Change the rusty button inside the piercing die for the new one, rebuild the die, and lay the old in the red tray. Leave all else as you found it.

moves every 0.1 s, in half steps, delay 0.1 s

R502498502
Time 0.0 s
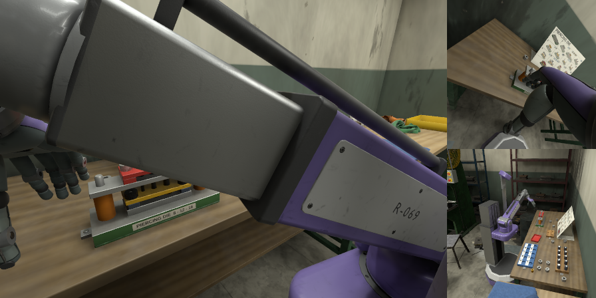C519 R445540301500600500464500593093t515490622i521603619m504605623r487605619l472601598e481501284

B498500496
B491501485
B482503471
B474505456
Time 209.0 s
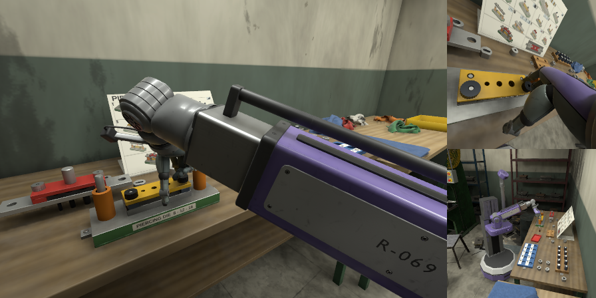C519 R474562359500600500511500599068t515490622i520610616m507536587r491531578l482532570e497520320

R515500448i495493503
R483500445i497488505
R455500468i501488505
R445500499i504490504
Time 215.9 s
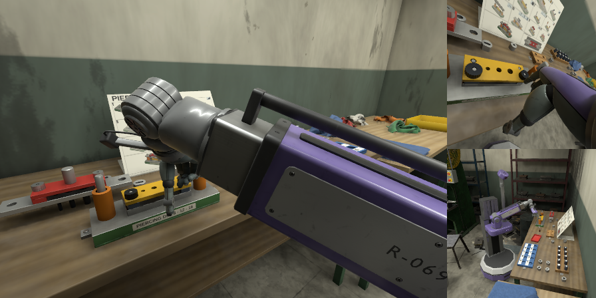C519 R471562351500600500511500599064t515490622i515602619m507536587r491531578l482532570e492520315

R516498552
R574498527i500501500
R582498486
R553498448
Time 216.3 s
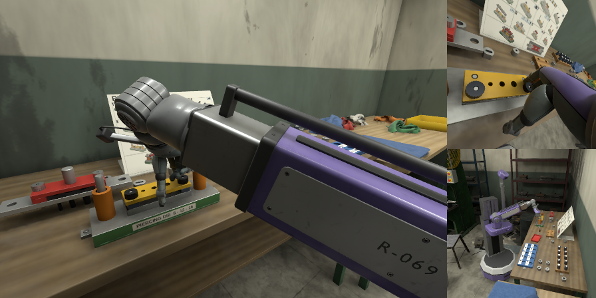C519 R475562359500600500511500599067t515490622i520609617m507536587r491531578l482532570e499520319

R492500441i497493503
R433500470i499497501
R422500515i500499500
R453498552i501502500
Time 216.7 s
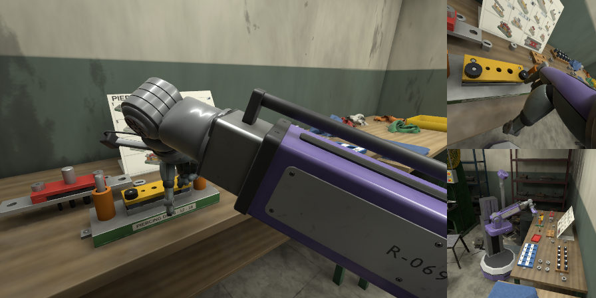C519 R471562351500600500511500599064t515490622i515602619m507536587r491531578l482532570e492520315

R516498552
R574498527
R583498484
R555498448
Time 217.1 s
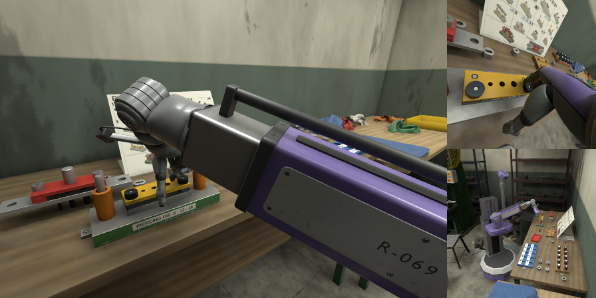C519 R475562359500600500511500599067t515490622i520609617m507536587r491531578l482532570e500520319

R491498443i497493503
R432500472i499497501
R422500515i500499500
R453498550
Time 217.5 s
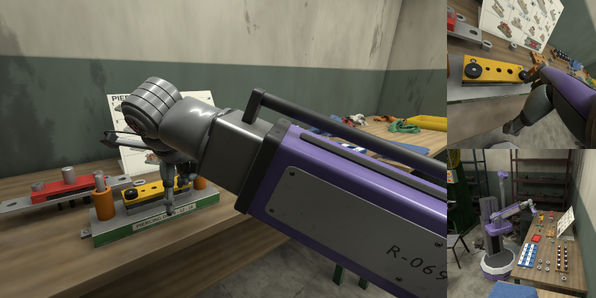C519 R471562351500600500511500599063t515490622i515602619m507536587r491531578l482532570e492520315

R516498552
R574498527i500501500
R584498487
R555498448
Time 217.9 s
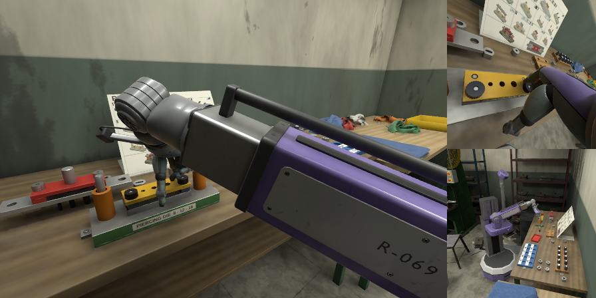C519 R475562359500600500511500599067t515490622i520609617m507536587r491531578l482532570e500520319

R491500443i497494502
R431500470
R422500515
R453498550i501502500
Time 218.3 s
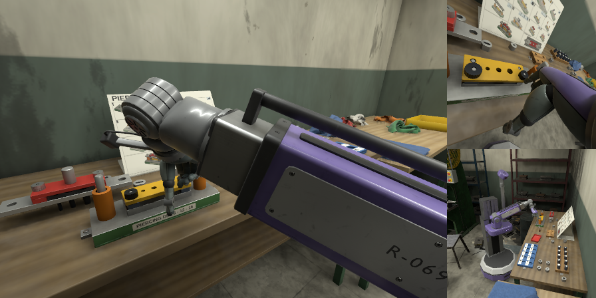C519 R471562351500600500511500599064t515490622i515602619m507536587r491531578l482532570e492520315

R516498554
R572498527
R583498484
R555498448i498497501
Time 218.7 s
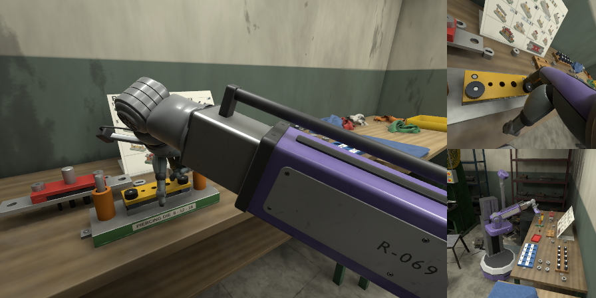C519 R475562359500600500511500599067t515490622i520609617m507536587r491531578l482532570e499520319

R493498443i497493503
R432500472i499498501
R422500515
R453498550
